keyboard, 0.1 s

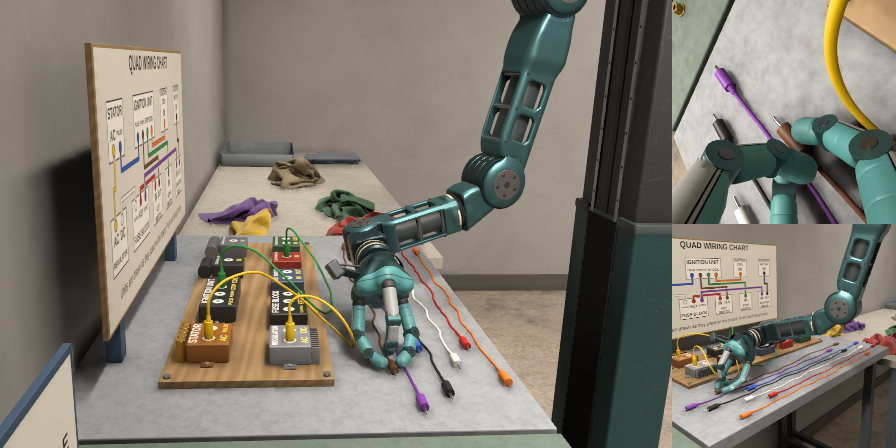R 91 408 871, 12 71 -70, -12 71 69, 14, tips 0 15 130, 13 8 153, -14 8 153. Base. Camera 1310, 1 24 97, 100 -3 0

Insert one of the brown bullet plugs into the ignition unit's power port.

> x1
